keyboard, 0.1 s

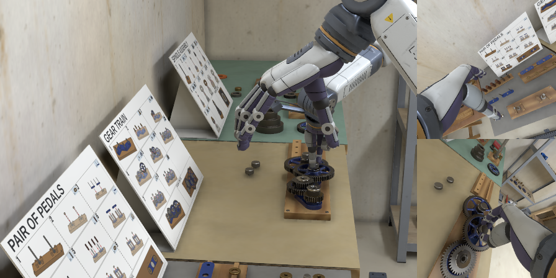R 256 642 1638, 0 100 0, 27 0 96, 17, tips 16 30 124, 24 63 125, 6 62 125, -10 42 56, -22 42 51. L 102 310 879, 0 100 0, 99 0 -13, 96, tips 15 12 123, 21 -106 124, 4 -106 125, -13 -107 122, -28 -104 102. Base. Camera 727, -1 33 94, 100 2 0

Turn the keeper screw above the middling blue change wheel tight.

R> q1 x14 thumb -1 -5 1 index 0 3 1 middle 0 2 1
